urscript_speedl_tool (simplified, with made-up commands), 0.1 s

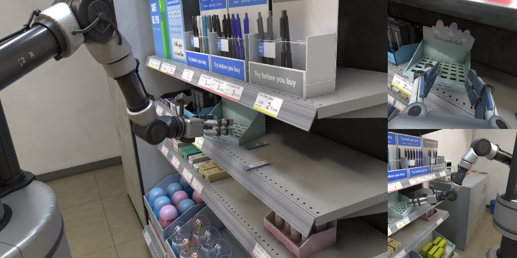R 44 341 1022, 73 23 64, 66 0 -75, 75. Camera 412, -3 32 95, 100 10 0

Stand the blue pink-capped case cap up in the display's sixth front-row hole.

speedl(in_tool([-0.004, 0.229, 0.006, -0.25, -0.13, 0.04]), a=5)
rq_move(171)
